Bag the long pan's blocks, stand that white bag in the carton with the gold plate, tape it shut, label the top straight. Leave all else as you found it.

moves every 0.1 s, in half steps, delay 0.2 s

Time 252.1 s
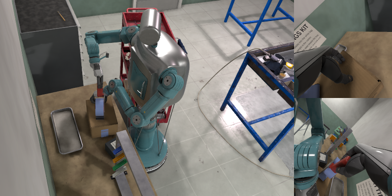C547 R461791533508597475524474406016t516530624i519562625m504561624e438778632 L457848551499600506600501506055t515489624i521419626m504418626e525815491

Rt502532486i501477490
R499496492498498499500t502534486i501476490m500493498 Lt501499500m500497500
R499488482494494495500
R502476468490490493500
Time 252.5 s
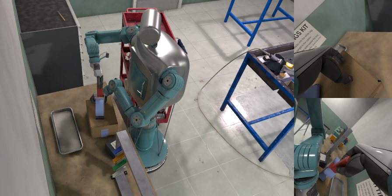C547 R461791533508597476524474406016t515530624i518562625m504561624e438778632 L457848551499600507600501506055t515489624i521419626m504418626e525815491

R505470454489488494500t504533485i504475489 Lt501498500
R516474434495492496500t503532486i504474489m501491496
R525480421503498500500
R529486416509500502500 Lt501497500
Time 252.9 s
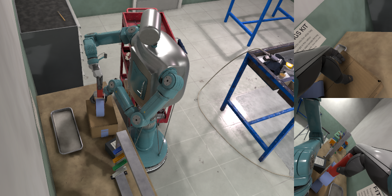C547 R462787526514595471529468410015t515532624i515563625m503562625e437778626 L457848551499600507600500506055t515489624i521419626m504418625e525815491

R528490418510500503500
R528496421510500503500
R526508424510500503500t503531487m500489495 Lm500497502
R520530437510502503500 Lt500496500
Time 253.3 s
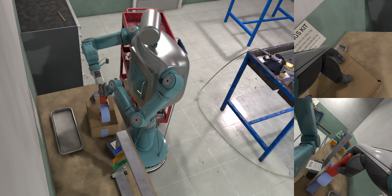C547 R468785509514596477531474408016t514532624i519563626m504563626e436774605 L457848551499600507600500506055t515489624i521419626m504418625e525815491

R515548451511502506500 Lm500498502
R510558460512500504500
R507558465512500504500
R506548472508500503500 Lm500498501
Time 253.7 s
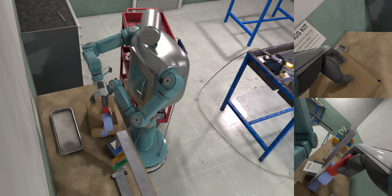C547 R473791496511599486531484406016t514532624i519562626m504563625e441772589 L457848551499600507600500506054t515488624i521419626m504418626e525815491

R505532481506500502500e511502483
R502516491e503498492
Lt501496500m500498500
hold
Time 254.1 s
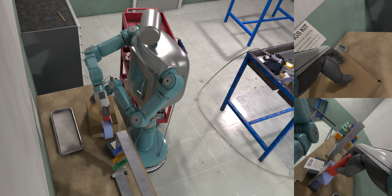C547 R474802490508599494532492405016t514532624i519562626m504563625e444774582 L457848551499600507600500506054t515488624i521419626m504418626e525815491

hold
hold
hold
R500498500497500500500e510524497
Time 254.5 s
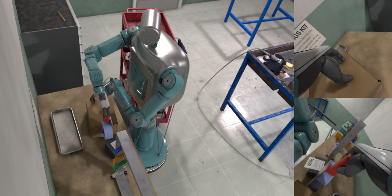C547 R474802489508600494531492405016t514532624i519562626m504563625e444773582 L457848551499600507600500506054t515488624i521419626m504418625e525815491

Re523548493
R500498500e531554486
Re535550484
Re536546482
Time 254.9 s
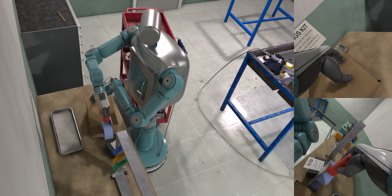C547 R474802489508599493532491406016t514532624i519562626m504563625e447779581 L457848551499600507600500506053t515487624i521419626m504418625e525815491

hold
Re509512494 Lt500498500m500499501
hold
hold
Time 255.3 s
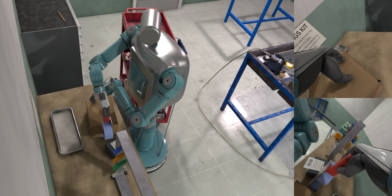C547 R474802489508599493532491406016t514532624i519562626m504563625e453787579 L457848551499600507600500506053t515487624i521419626m504418625e525815491

hold
R496500509497502500500t504534484i500474488m501488494
R491504518493504500500i500473488
R492508524493506500500t504535484i498475488
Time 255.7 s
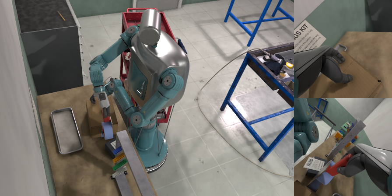C547 R474802489508599493532491406016t514532624i519562626m504563625e454788578 L457848551499600507600500506053t515487624i521419626m504418625e525815491

R492508524494506501500t506535484i495479490m500486493
R495502514505502504500 L501508498t500499500
R498500503518500506500t510536483
R502498497527500508500i501475488
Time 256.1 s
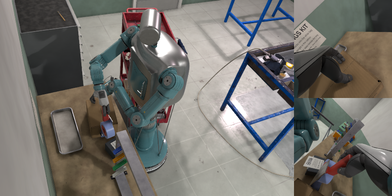C547 R473804494507599489528487405016t510531624i524559625m504564625e452792584 L457848551499600507600500506053t515487624i521419626m504418625e525815491

R502498497531500509500i503473488m501490496e496446459
R501496498531500509500i501475489m501492497e495436461
R500496497530500508500i497479491m500491497e497436465
R498498499524500505500e499448472
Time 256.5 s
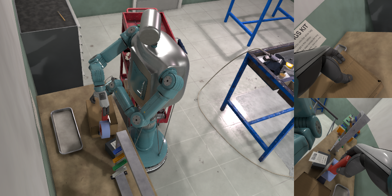C547 R473804494502600505528505404016t514529625i523559625m504561624e452785578 L457848551499600507600500506053t515487624i521419626m504418625e525815491

R497500500518500506500
R498500503i499476489m501490496
Lm500500501
Lt500501500
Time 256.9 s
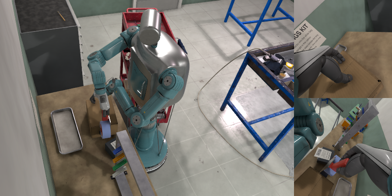C547 R473804494498598521528521406017t514530624i520562625m503563625e452775572 L457848551499600507600500506053t515487624i521419626m504418625e525815491

Ri494478491m500486495
R498500503507502500500t505538482m500485494e501486496
R496500502509506502500t506538481i496475489
R494498501509510502500i501472487m502487494e499478492
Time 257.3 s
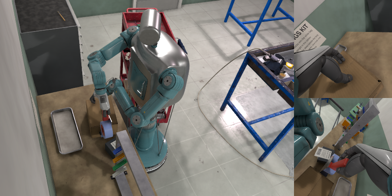C547 R473804494497598520528520406017t515530624i524561625m504564625e452775572 L457848551499600507600501506053t515487624i521419626m504419626e525815491

R496496502512512501500i503471486
R495490504512512501500i502471487e499468489
R495484504i499473488e497464490
R496480505e498468493 Lt499501500
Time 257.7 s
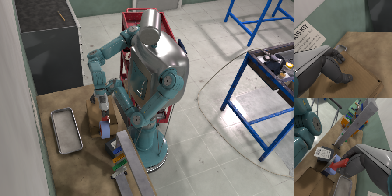C547 R472803494499597523522523405017t514531624i521562625m504564625e451772572 L457848551499600507600501506053t516487624i521419626m504419626e525815491

R496478505e499470492
R499478504509502502500e500470493 Lm499499500
R498480503e500468493
R499484504e502468491
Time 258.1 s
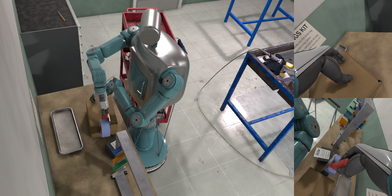C547 R472800494500597524520523405017t514531624i521562625m505564625e450767572 L457848551499600507600501506053t516487624i521419626m505419626e525815491

R496490505e502478494 Lt498501500m499500500
Re504488495
hold
hold
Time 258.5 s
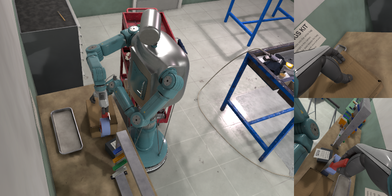C547 R472796493500597524519523405017t514531624i521562625m505564625e449762572 L457848551499600507600500506053t515487624i521419626m504418625e525815491

R497492508506498499500
R496484515504494495500e491486511 Lt498502501
R491480528495494494500e476494535
R487480543485496493500e463512558 Lt498502500m500500501
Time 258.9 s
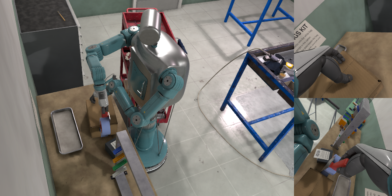C547 R472795494501597523521522405017t514531624i521562625m505564625e449762572 L457848551499600507600500506053t515487624i521419626m504418625e525815491

R484484553479498491500e460528575
R483486558476500492500
R482490559473500492500
R482496559473500492500
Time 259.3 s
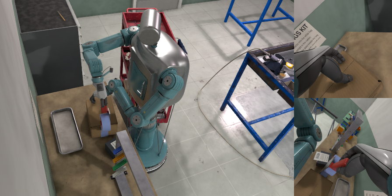C547 R470792502507599508525506403017t515531624i521562625m504563625e441765584 L457848551499600507600500506054t515488625i521419626m504419625e525815491

R483500562476500492500
R483502562476500492500t508538481
R482504559478500493500 Lt499501500
R483506558484500495500
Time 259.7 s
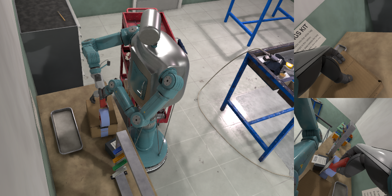C547 R466791514513598486524484404016t515531624i521562625m504563624e437775605 L457848551499600507600500506054t515488625i521419626m504419625e525815491

R484504553490500497500
R486502547
R486502547503498500500
R486502545 Lt500501500
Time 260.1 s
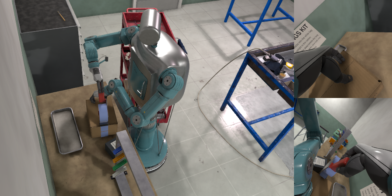C547 R463792526516595474523471407016t516531624i521562625m504562624e438782623 L457848551499600507600501506054t514488625i521419626m504419625e525815491

R488502539
R491502531
R494504518
Rt505539481m500488495 Lt501500500
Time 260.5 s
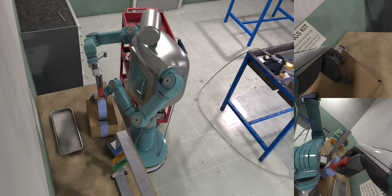C547 R460791535516595474524471407016t517531624i521562625m504562624e439781635 L457848551499600507600501506054t514488625i521419626m504419625e525815491

hold
hold
hold
Re507522485
Re514542475
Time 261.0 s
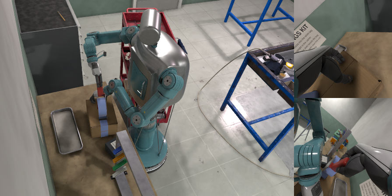C547 R460792536516595474524471407016t516531624i521562625m504562624e440781636 L457848551499600507600501506054t515488624i521419626m504419625e525815491

Re518548471
Re513538473
hold
Rt504539481m500489495
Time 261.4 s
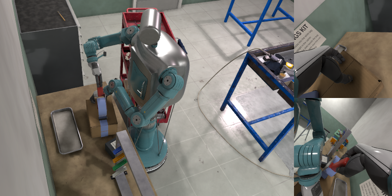C547 R460791536517595474524471407016t516531624i521562625m504562624e442788632 L457848551499600507600501506054t515488624i521419626m504419625e525815491

hold
Lt501499500
hold
L503506500500502500500t501495500i500504500m500505500
L506500499500506500500i500505500
L512490501500512503500t500495500i500505500
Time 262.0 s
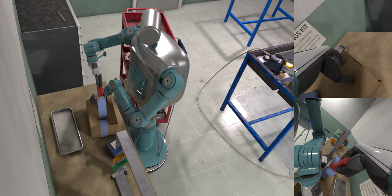C547 R460791536516595475524471407016t515531624i521562625m503562624e443791631 L457848551499600507600501506054t515488624i521420626m504418625e525815491

L517476501502522507500t500495500i500505500m500505500
L524470498503530510500t500496500i500506500m500505500
L529478495501534511500t500496500i500506500m500505500
L534490491503534512500t500496500i500506500m500505500e527486442
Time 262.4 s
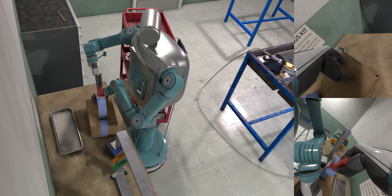C547 R460791536516595475524471407016t515531624i521562625m503562624e443791631 L460844551496600508600504493041t515482625i521426626m504425625e527814485

L537498485503534512500t500496500i500506500m500505500
L538500484501536511500t500495500i500506500m500505500
L538502484501536511500t500495500i500506500m500505500
L538502484504534511500t500495500i500506500m500505500
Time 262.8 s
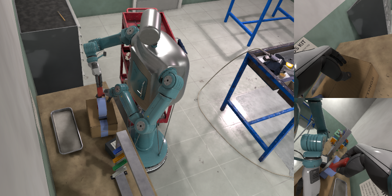C547 R460791536516595475524471407016t515531624i521562625m503562624e443791631 L466842550490599511595513472031t516478625i521433626m504431625e532812476

L538502484504534511500t500495500i500506500m500505500
R499502504 L534506486501534511500t499495500i500505500m500505500
R495504516502500501500 L526516489503532510500t499495500m500505500
R491506531500500500500 L516524492502526507500t500495500m500505500
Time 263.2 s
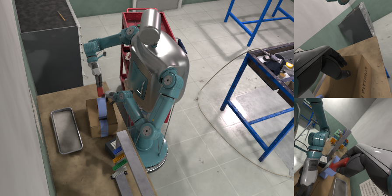C547 R460791536516595475524471407016t515531624i521562625m503562624e443791631 L474842546485598516583521448019t516472625i521440626m504437625e540807464

R487508543497500500500 L506526495501518506500t500494500
R487508550497500500500 L501522498502512504500t500497499i500502499m500501499
R485508552497500500500 L500512500t501486495i500509496m500505498
R485510552498498499500t504538481 Lt500498500i501500500m500501500
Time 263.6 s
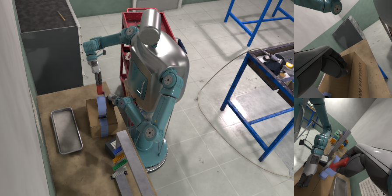C547 R458792542517595472524469408017t515531624i521562625m503562624e445791638 L478847545482596520570527434008t515466625i521443626m504443626e543802458

R485510552497498498500
R485508552497498500500 Lt499505502m500498501
R485508552497498500500 Lt499505502
R485508552498498499500 Lt499505502
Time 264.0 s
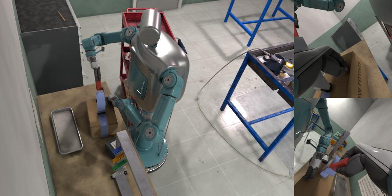C547 R456793553518593468524465410017t515531624i521562625m503562624e450790651 L478848545482596522568528432000t515459623i521445625m504445625e543802458

R484508551498500499500 Lt500506502
R485510552497500500500 Lt500507502
R485510552497498500500
R485508552 Lt499508502
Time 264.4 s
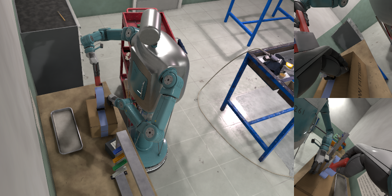C547 R452795565519591464524460412017t515531624i521562625m503562624e459786666 L478847545481596522568528432001t515460624i522444625m504444625e543802458

R484508553500498500500
R485508552497500500500 Lt499509502
R485508552497500500500
R485508552498498499500 Lt499509502
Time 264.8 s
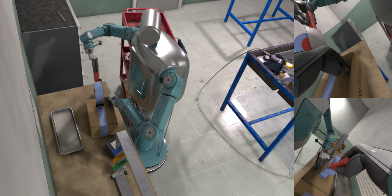C547 R449796574520590461525457413017t515531624i521562625m503562624e464783673 L478847545481596522568529432001t515460624i522444625m504444625e543802458

R485508552498498499500 Lt499510502
R487508550499498502500
R488508546499500502500 Lt499510502
R489506537498500499500t503539481m502489496 Lt499510502
